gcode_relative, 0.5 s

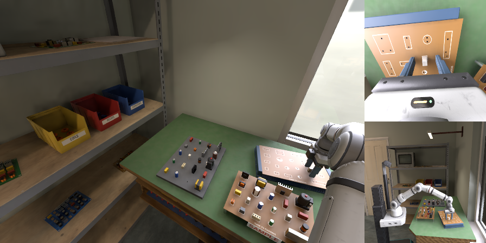R 687 -262 51, 0 0 -100, -100 2 0, 54. Base. Camera 9 176 659, 81 25 -54, 30 -96 0

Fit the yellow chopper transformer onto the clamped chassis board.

G91 G1 X-16.6 Y38.5 Z44.7 A0.6 B-0.2 C-0.5 S54.2
